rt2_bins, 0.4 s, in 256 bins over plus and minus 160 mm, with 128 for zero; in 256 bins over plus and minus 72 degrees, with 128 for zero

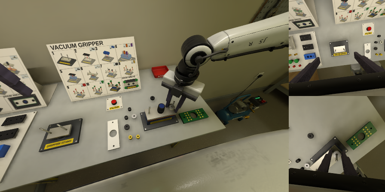R 347 -203 908, 0 0 -100, -77 -63 0, 35. L 401 331 1083, 0 0 -100, 0 -100 0, 128. Base. Head -14 51. Camera 144 -19 1285, 61 -15 -78, -24 -97 0

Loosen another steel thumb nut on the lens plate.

0 128 128 128 128 128 74 255 128 128 128 128 128 128 0 128 128 128 128 128
